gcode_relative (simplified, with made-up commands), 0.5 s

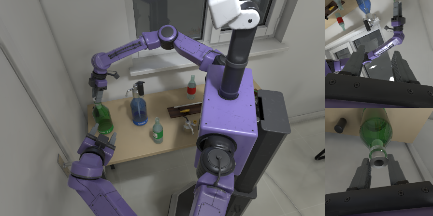R 671 -166 261, 22 26 -94, -74 68 1, 36. L 442 185 463, 20 -91 -35, 86 0 51, 56. Base. Camera 139 610 1075, 16 -68 -72, -98 -21 -2

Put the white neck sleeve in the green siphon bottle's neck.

T1 G91 G1 X-0.4 Y-0.2 Z-5.0 A0.0 B0.0 C0.0 S29.0
